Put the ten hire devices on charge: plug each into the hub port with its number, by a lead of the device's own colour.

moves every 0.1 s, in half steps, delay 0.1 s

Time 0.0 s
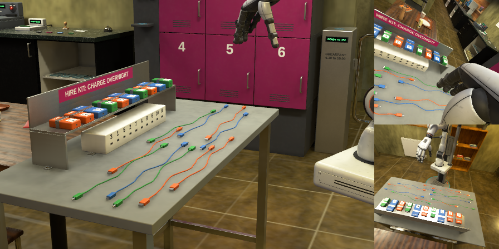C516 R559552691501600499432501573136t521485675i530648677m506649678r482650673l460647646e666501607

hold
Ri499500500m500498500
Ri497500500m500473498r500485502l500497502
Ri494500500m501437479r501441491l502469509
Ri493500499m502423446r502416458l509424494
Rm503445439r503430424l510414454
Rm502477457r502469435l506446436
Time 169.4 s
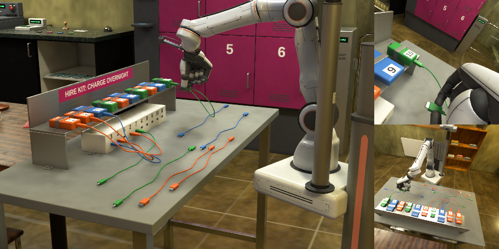C516 R499611758484599504536502593001t524550654i526581656m509564589r486561579l469559572e592526678

R458588441502500503500
R460584450503504505500t504524487i505478487
R461572469501506502500
R464558487500506500500
R468534500
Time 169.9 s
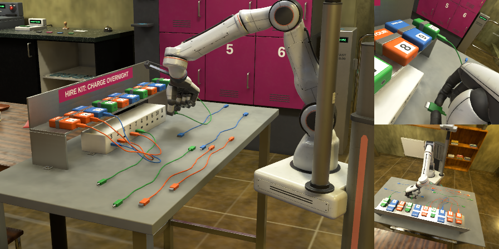C516 R486633744484598507538499593001t524550654i526581656m509564589r486561579l469559572e580529678

R476518505498502501500
R488504504
Rt504522489i504480489
R503498500
Rt503517492i503484492m500501498r499502498l500501499
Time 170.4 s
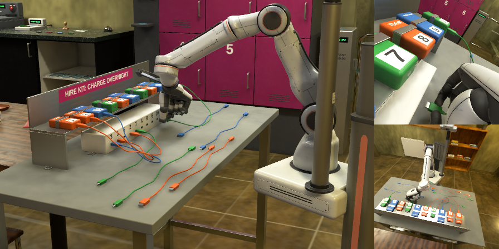C516 R480639744484598507540500592001t524550654i526581656m509564589r486561579l469559572e572533680

Rt503513494i502488494l500501498
Rt503510495i501490495l500501499
R500498503500504500500m500500501
R495498503502510499500m500499501r500500501l501499501
R493500505502512499500
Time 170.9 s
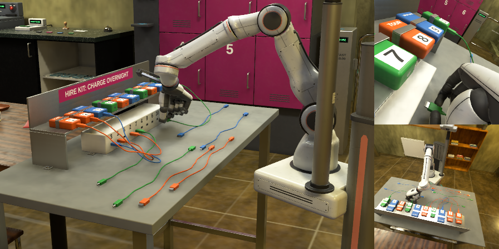C516 R480639744484598507541500591003t525549654i526581656m509565587r485562578l468561571e572533680

R492498503502512499500
R493498505t502514494i503488494m500500501r500499500l501500501
R493498505t502511495i502490495
R496498505
R497498502t501511495
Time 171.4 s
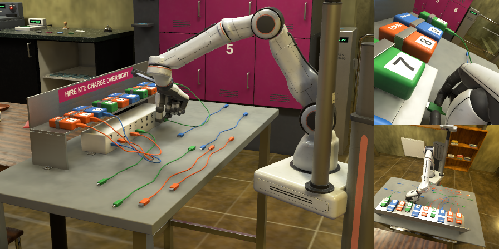C516 R478639746486599510547498588002t525549654i527581656m509564589r486561579l469560572e567536681

R497498502500502500500
R495498503501504502500t502514494i502488494
Rt503516492i503485492
Rt504519491i503483490
Rt504521490i504481489
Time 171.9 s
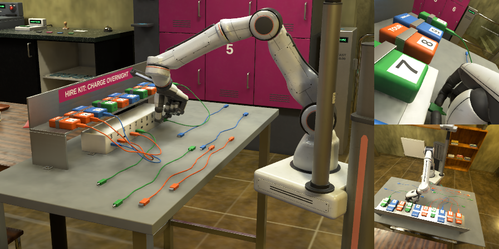C516 R477639746485598510549498587002t524550654i526581656m509564589r486561579l469560572e566536682

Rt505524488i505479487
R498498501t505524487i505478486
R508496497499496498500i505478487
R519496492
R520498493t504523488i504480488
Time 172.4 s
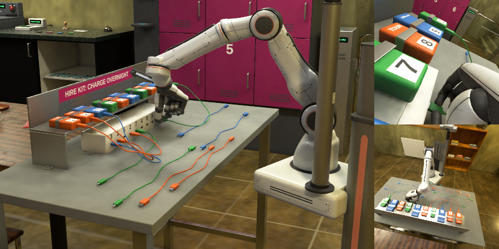C516 R477639746485598510549498587001t524550653i526581656m509564589r486561579l469560572e567536681

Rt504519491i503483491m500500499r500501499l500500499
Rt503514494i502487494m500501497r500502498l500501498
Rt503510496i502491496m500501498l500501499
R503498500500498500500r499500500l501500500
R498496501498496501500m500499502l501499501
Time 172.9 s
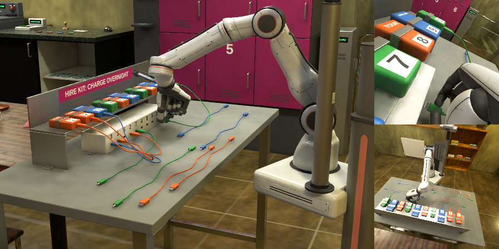C516 R480639745486599510548498588001t525550655i526580656m509565586r486563578l468560570e568535681

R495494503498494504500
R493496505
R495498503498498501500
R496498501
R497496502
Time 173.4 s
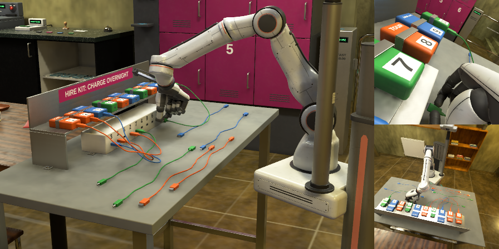C516 R478639746484598508545500589001t526550655i526580656m509564588r485562578l468560571e568535681

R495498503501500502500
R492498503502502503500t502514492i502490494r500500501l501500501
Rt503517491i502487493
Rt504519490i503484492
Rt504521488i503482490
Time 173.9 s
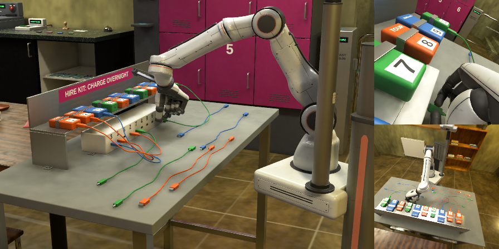C516 R477639746483598509546500589001t524550655i526581656m509564588r485562579l468560572e568535682

Rt505524486i504480488
Rt505525485i500479487
hold
Rt508523485i501482490r500500499
R509498499t507520488i502486494m500501498r500501497l500501498
